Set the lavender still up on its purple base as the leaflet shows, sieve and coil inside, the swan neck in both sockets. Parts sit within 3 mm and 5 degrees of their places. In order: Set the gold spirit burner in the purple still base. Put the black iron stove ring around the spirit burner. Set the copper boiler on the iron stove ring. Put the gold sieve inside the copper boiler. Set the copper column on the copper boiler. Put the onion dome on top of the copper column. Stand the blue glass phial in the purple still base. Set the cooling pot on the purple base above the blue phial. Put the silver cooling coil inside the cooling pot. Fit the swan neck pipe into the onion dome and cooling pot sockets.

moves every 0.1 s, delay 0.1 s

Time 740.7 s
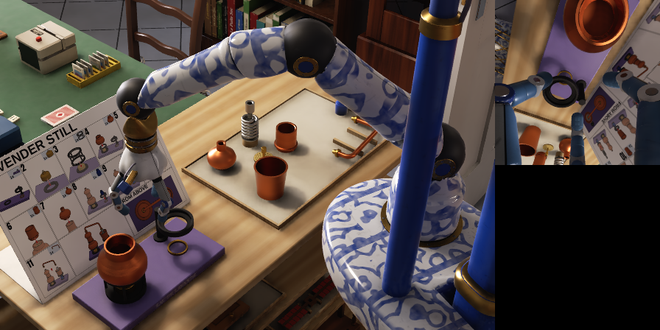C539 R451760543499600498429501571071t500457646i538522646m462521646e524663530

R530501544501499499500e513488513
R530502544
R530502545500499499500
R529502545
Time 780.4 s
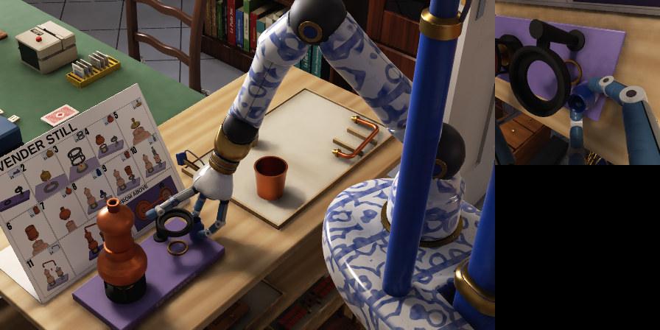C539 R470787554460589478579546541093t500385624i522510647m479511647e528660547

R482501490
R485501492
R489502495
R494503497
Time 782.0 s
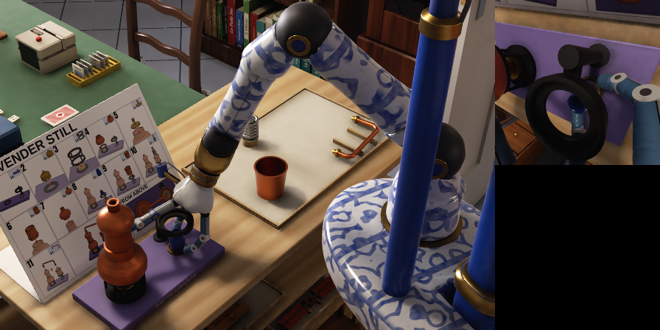C539 R461791549460589478579546541112t500383623i533519646m468518646e523664545

Rt500501500i498499500
Rt500500499m501500500
Rt500496496
Rt500495495
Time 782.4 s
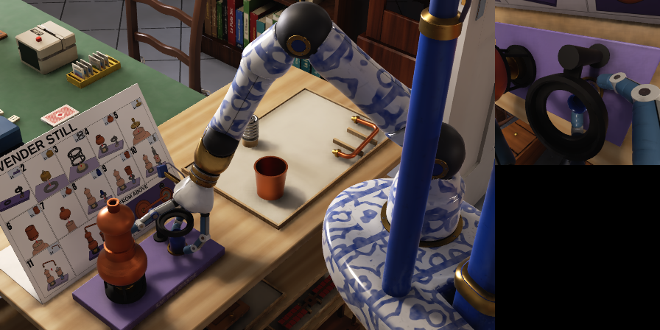C539 R461791549460589478579546541107t500388627i532518647m468518646e523664545

Rt500495495
hold
hold
R510499505
R521497511
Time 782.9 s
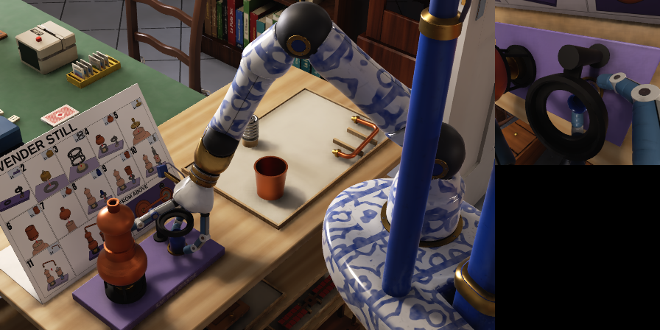C539 R461791549460589478579546541110t500383623i531518646m469518646e523664545

R530492517
R534485518
R530472515
R523462512e532474491
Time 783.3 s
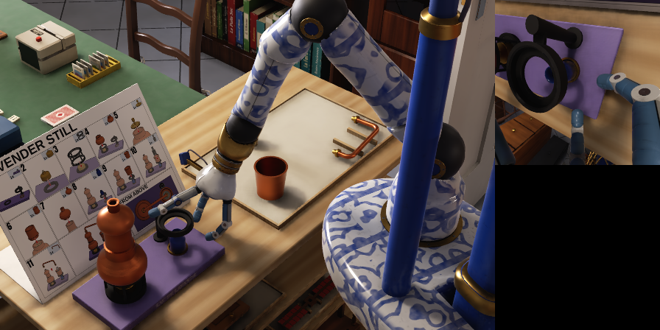C539 R474786556459589478579546541110t500383623i531518646m469518646e530659549

R515464508
R509474504
R504486503
hold
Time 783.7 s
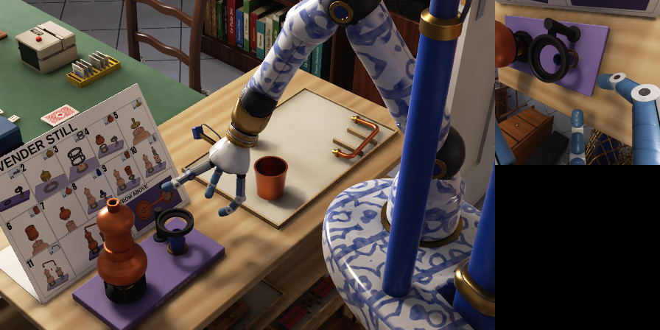C539 R480772559459589478579546541110t500383623i531518646m469518646e542650546

hold
hold
R505499506502497498500t500511510i521513500m478512500
R511498513504494497500t500541523
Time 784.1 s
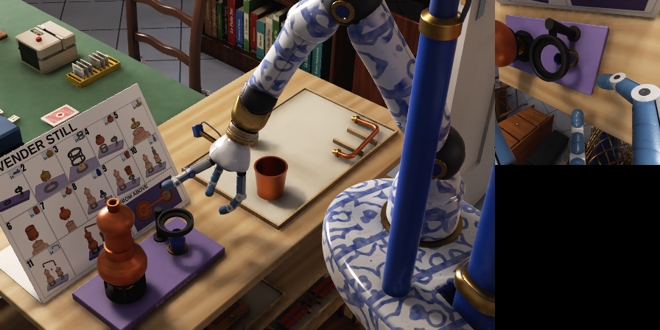C539 R480772559460589478579546542111t500383623i532518647m468518646e542649546

R518498522505492495500t500552523
R523499528507490493500t500540512
R525499532508488491500t500521503m498502500
R526498533508487491500t500507500
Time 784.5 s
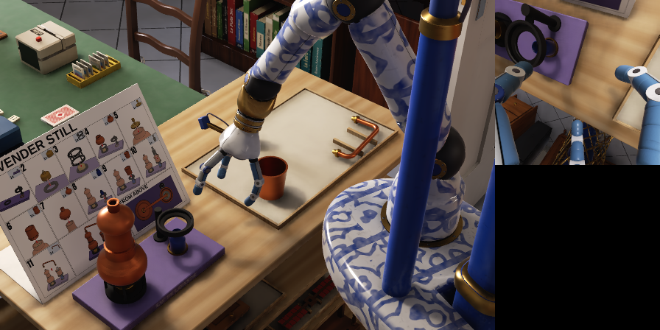C539 R488771569470593481575535555108t500435647i552530647m447530646e544649546

R527499533509486491500i501500500
R528499533509487491500
R527500533509487491500
R527501534509487491500
